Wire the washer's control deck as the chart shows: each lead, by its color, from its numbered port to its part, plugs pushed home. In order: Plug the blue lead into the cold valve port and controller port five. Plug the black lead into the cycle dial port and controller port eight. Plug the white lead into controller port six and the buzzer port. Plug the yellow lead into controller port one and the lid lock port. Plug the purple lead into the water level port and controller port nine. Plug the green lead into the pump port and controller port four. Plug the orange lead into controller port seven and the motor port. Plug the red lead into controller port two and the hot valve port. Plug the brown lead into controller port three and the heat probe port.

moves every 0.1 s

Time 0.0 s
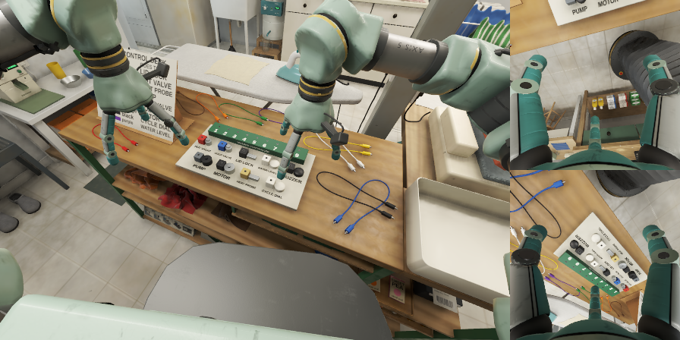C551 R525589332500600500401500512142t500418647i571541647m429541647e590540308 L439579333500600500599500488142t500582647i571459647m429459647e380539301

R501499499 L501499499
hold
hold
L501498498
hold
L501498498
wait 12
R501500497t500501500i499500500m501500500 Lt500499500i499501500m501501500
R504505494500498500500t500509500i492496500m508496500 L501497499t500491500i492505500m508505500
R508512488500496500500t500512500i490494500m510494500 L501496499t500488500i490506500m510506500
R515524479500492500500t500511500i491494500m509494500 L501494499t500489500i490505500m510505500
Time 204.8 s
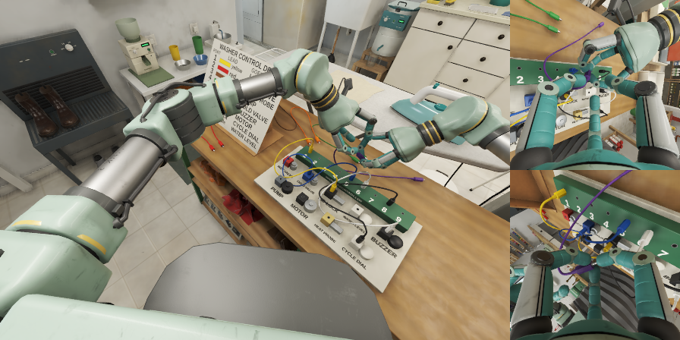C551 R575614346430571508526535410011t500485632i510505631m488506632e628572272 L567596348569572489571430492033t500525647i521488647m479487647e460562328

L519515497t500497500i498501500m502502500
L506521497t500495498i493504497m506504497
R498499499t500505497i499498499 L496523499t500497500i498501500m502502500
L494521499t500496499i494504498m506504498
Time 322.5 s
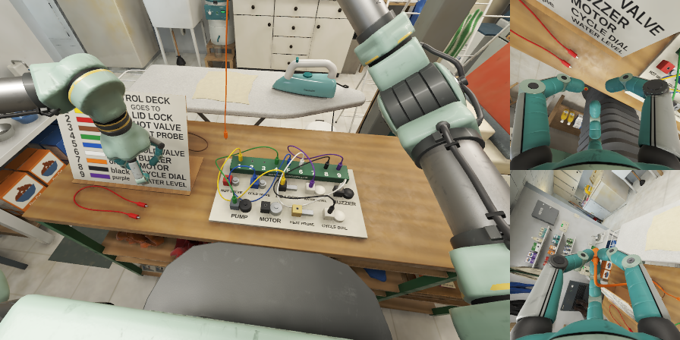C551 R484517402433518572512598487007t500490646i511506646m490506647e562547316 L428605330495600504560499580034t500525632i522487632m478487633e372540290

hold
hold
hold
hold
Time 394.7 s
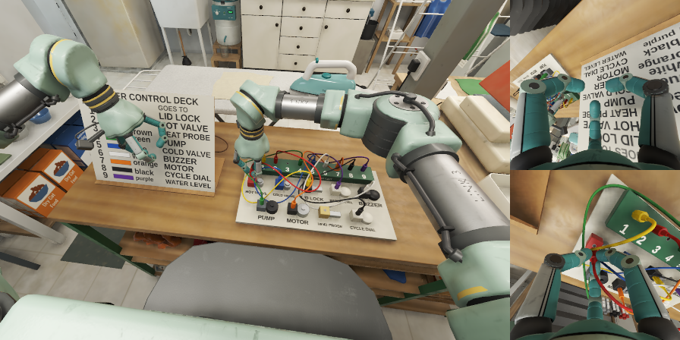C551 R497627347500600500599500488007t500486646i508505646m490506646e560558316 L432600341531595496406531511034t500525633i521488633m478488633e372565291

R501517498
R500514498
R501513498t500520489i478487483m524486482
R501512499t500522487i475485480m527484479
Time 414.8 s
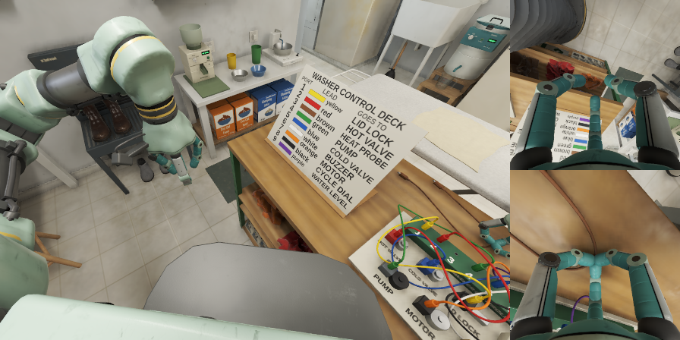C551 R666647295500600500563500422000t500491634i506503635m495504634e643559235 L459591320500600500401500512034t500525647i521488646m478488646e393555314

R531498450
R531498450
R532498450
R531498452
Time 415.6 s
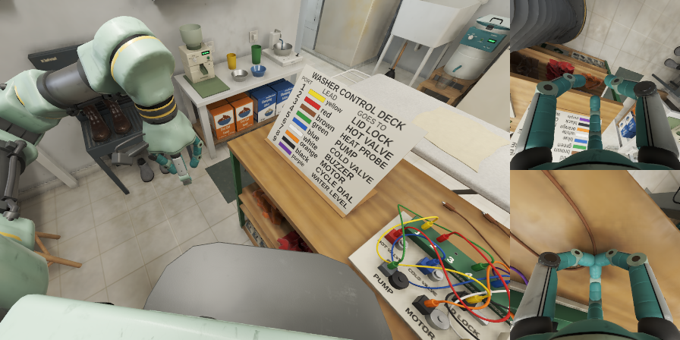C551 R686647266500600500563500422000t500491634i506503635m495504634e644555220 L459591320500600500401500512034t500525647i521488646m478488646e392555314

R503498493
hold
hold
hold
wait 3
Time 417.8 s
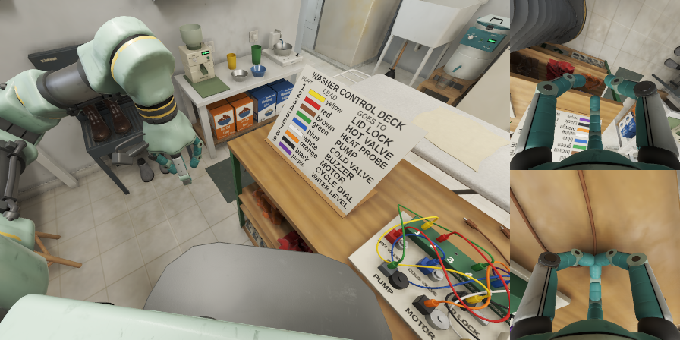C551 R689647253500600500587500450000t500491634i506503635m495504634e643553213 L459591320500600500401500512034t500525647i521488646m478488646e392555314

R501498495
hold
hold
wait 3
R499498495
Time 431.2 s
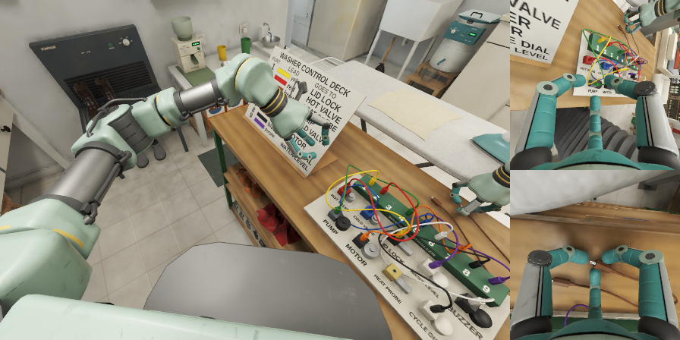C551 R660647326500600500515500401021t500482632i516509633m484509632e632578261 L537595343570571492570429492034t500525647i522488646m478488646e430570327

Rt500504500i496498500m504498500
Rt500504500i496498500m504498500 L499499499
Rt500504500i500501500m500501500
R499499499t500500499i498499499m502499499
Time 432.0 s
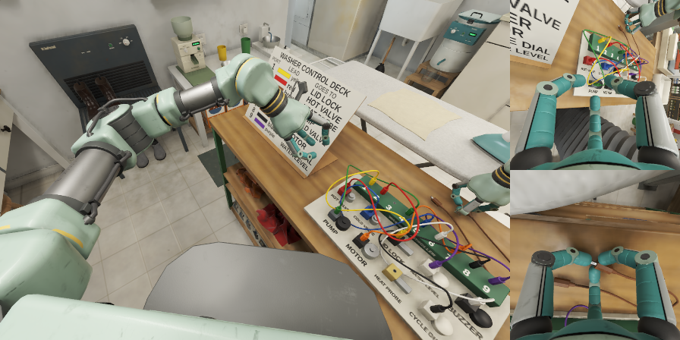C551 R660647326500600500515500401012t500486631i513506632m488506632e633577261 L537595343570571492570429492034t500525647i522488646m478488646e430570327

R492462499501505502500
R483454501501511504500i493498496e505486498
R468450503500520509500
R454450506499528513500
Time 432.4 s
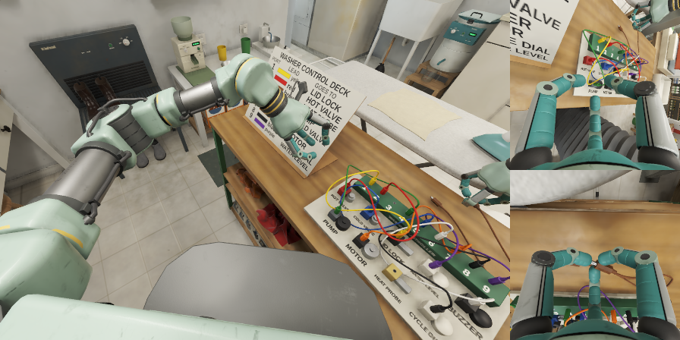C551 R655633327496600501504501400012t500486631i513507632m488506632e635572259 L537595343570571492570429492034t500525647i522488646m478488646e430570327

R443451507497535516500
R438453508496539517500
R436455508493540518500
R435458508491540519500
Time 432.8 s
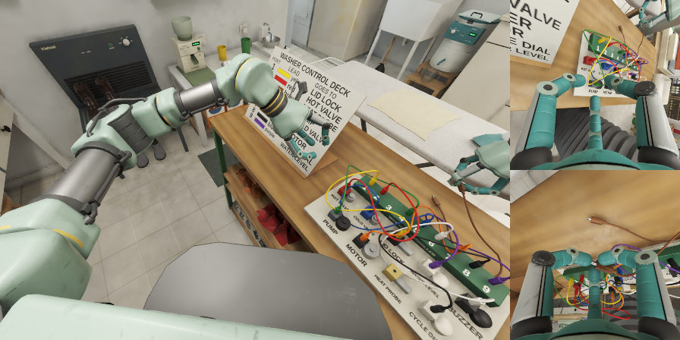C551 R635618330478598503463494407012t500486631i513507632m488506632e636570259 L537595343570571492570429492034t500525647i522488646m478488646e430570327

R434466509489540520500
R434475509487540521500e488521515
R434485509485539521500e484530516 L500499499
R434491508483538521500e481536517 L503499498
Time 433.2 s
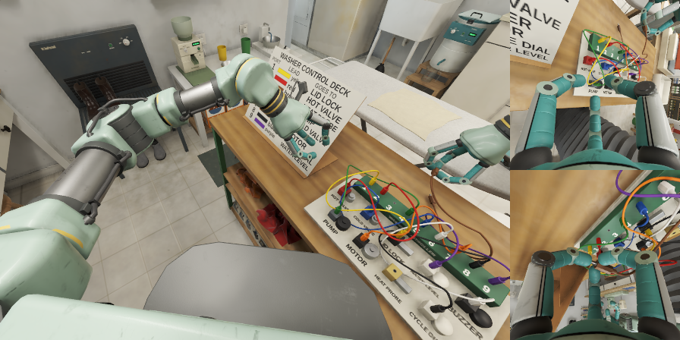C551 R613608333458591505429471436012t500486631i513507632m488506632e633575263 L537595343570571492570429492034t500525647i522488646m478488646e431570327

R434495508481537521500e477539518 L511498497
R434496508479536521500 L520499496
R436498508478533520500 L531498495
R441501508478530519500 L539499494
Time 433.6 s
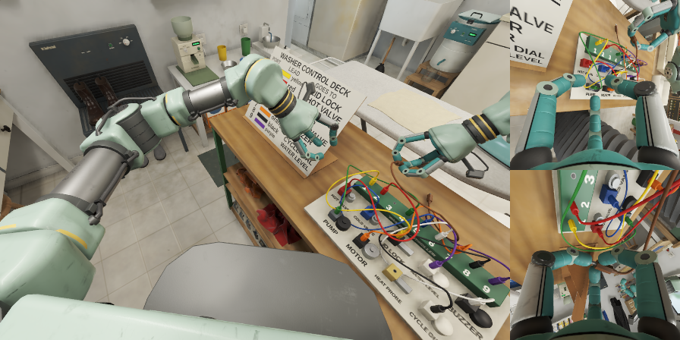C551 R591607336440580507421442478012t500486631i513507632m488506632e625589268 L543595342570571492570429492034t500525647i522488646m478488646e436570327

R452508506482523515500e474533511 L542498494
R465514504487517511500 L540498494
R480517502492509506500 L532498495
R490515500 L523498495
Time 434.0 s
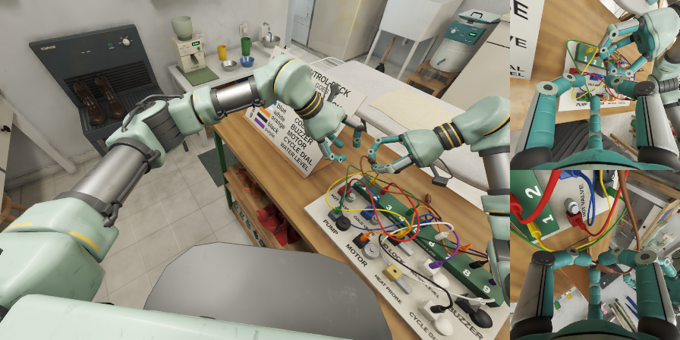C551 R577611338430571508429430507012t500486631i513507632m488506632e617599270 L557595341570571492570429492034t500525647i522488646m478488646e449569328

R497509499499501501500 L512499497
L505499498
R499500499
hold
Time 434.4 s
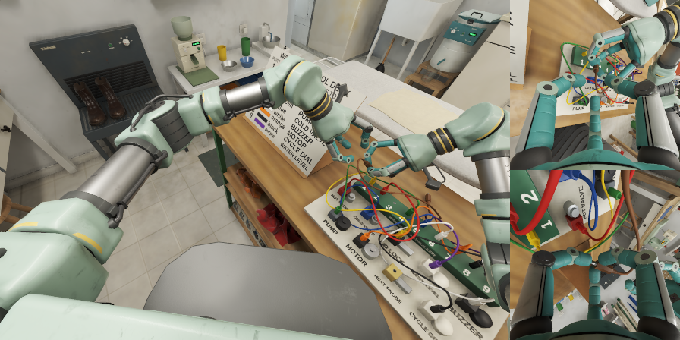C551 R577613338430571508430429508012t500486631i513507632m488506632e616600269 L560595340570571492570429492034t500525647i522488646m478488646e452569328

hold
hold
Rt500502499i492498495m507498495
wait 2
L505497498
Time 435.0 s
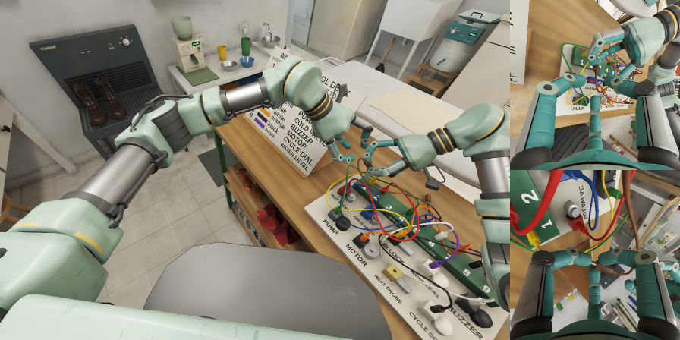C551 R577613338430571508430429508012t500486631i513507632m488507631e616600269 L560595340570571492570429492034t500525647i522488646m478488646e452569328

L512495497501499501500e517500498
L524496495e529497497
L530500493501498501500
L528508494501499501500
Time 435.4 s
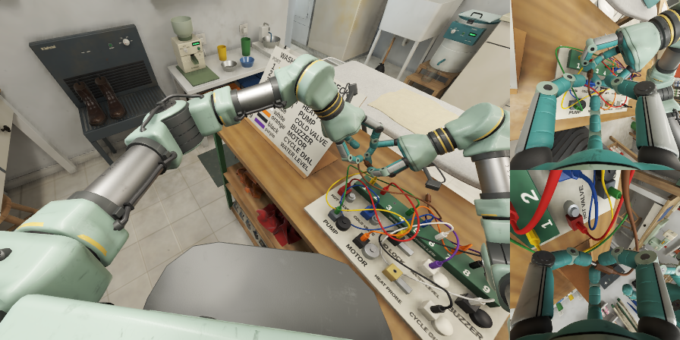C551 R577613338430571508430429508012t500486631i513507632m488507631e617600269 L567594339570572493571430492034t500525647i522488646m478488646e459568327

L519516496t500497500i497501500m503501500
L506521498t500495498i494503498m506503498
L497522500t500498500i498501500m502501500
L495520500t500495499i494504498m506504498
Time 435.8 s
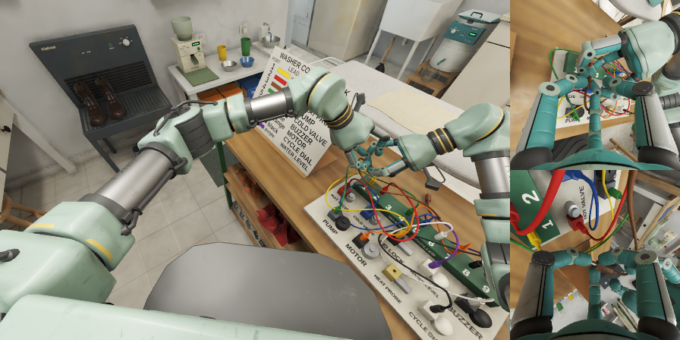C551 R576613338430571508430429508012t500486631i513507632m488507631e616600269 L571601339569572494572431492026t500521646i518490646m482489645e463571326

L498517499t500490496i488507494m512507494
L502513498t500497501i498501501m502501501
L505509498t500499502i501500503m499499503
L504505499t500500503i502499504m498499504
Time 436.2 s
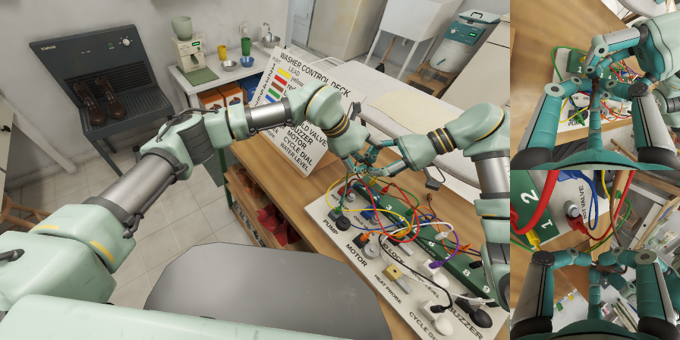C551 R577613338430571508430429508012t500486631i513507632m488507631e616600269 L572606339569572494572431492015t500516646i513492645m486492645e464574325

L502502499t500496500i498501501m502501501
Lt500495500i496502500m504502500
Lt500499500i495503500m505503500
Lt500501500i499500500
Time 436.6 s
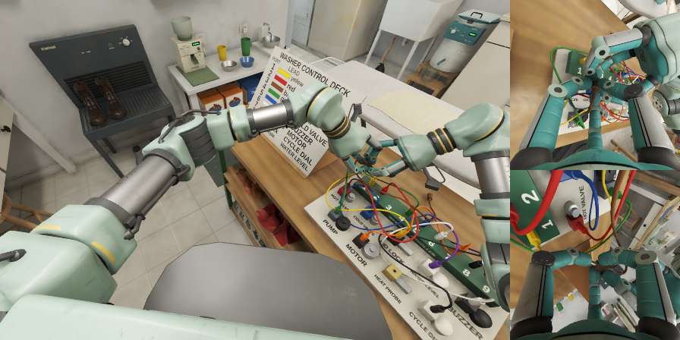C551 R577614338430571508430429508012t500486631i513507632m488506631e616601269 L573607339569572494571431492011t500514647i512493647m488493647e464575324

Lt500489495i487507493m512507493
Lt500478489i476514483m523513483
Lt500472483i468518473m531518473
Rm508498496 Lt500473483
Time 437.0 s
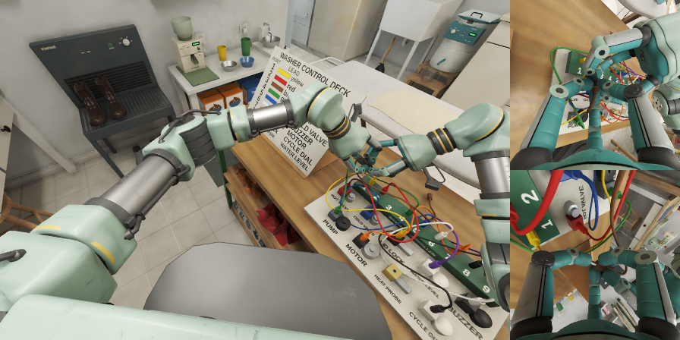C551 R576613338430571508430429508012t500486631i513507632m488506631e616601269 L573607339569572494571431492007t500512646i510494646m491494646e464575324

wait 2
Rt500501500i496499498m504499498
Rt500500499i499500500m500500499
Rt500498500i501501500m499501500
Rt500497500i502501500m498501500
Rt500496500i503502499m497502499
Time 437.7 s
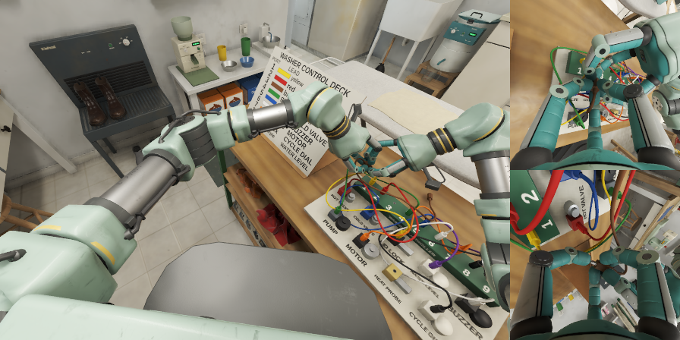C551 R577613338430571508430429508017t500483632i515508632m485507632e616601269 L573607339569572494572431492007t500512646i510494646m491494646e464575324

Rt500492501i507504500m493504500
Ri507504500m494504500
Rt500495501m495503501
hold
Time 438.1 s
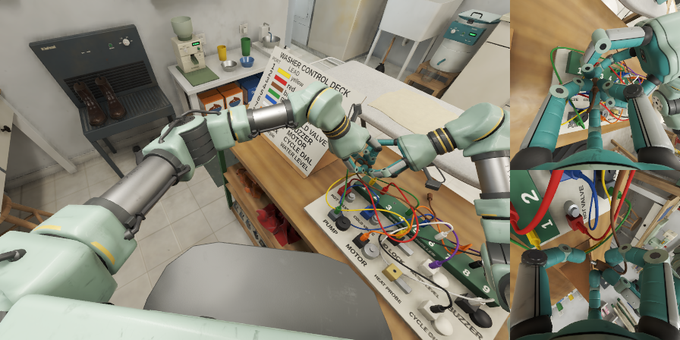C551 R577613338430571508430429508033t500476633i522512632m479511632e616600269 L573607339569572494572431492007t500512646i510494646m491494646e464575324

hold
Rm500501500
Rm500501500
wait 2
R502498498
R507498498
R518496497
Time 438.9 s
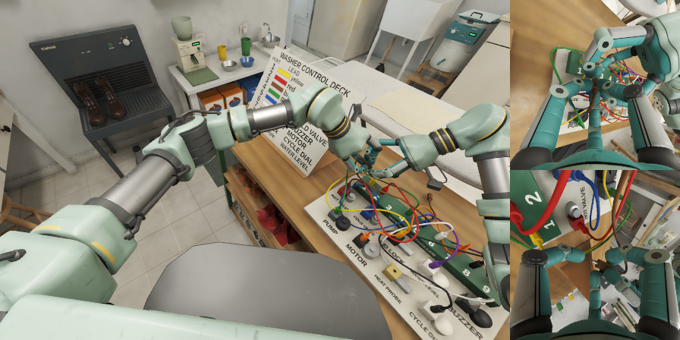C551 R578613338430571508430429508034t500475633i522512632m479512632e617600269 L573607339569572494572431492007t500512646i510494646m491494646e464575324

R531494495
R543490493502498499500
R551488491505495497500
R552489489512486492500
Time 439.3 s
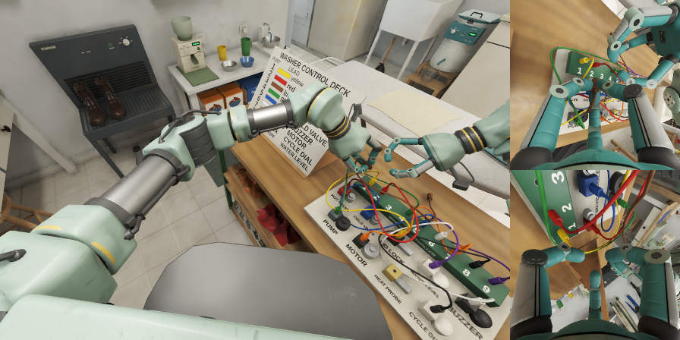C551 R592611336431572508428430503034t500475633i522512632m479512632e623593266 L573607339569572494572431492007t500512646i510494646m491494646e464575324

R547493488520476487500
R539498486527465482500
R532502485531456479500e516474489
R528504485532450477500
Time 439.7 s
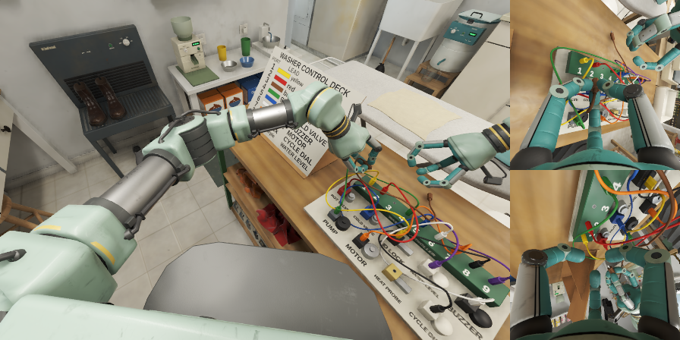C551 R606611332443582506425452454034t500475633i522512632m479512632e630582262 L573607339569572494572431492007t500512646i510494646m491494646e464575325

R526505485530446476500
R527505485527444476500
R527504485524442477500
R527505485520441478500
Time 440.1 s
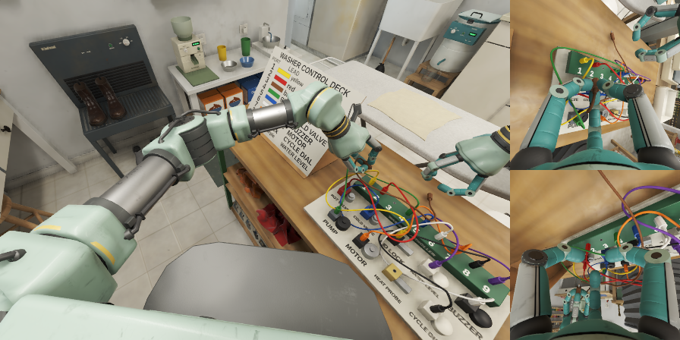C551 R617613327465594504465490407034t500475633i522512632m479513632e635574257 L573607339569572494572431492007t500512646i510494646m491494646e464575325

R526506485517440478500
R526508485513439479500
R525511485509439479500
R523514487506444481500
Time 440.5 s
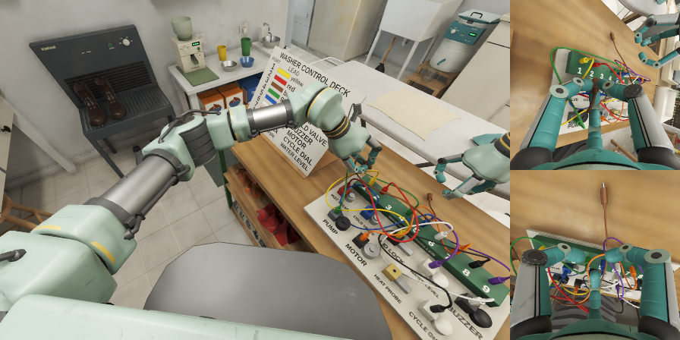C551 R626617323488599501534505406034t500475633i522512632m479513632e638568252 L573607339569572494572431492007t500512646i510494646m491494646e464575325

R519517489503454484500
R513518492501467489500
R507516495500481494500
R502511497
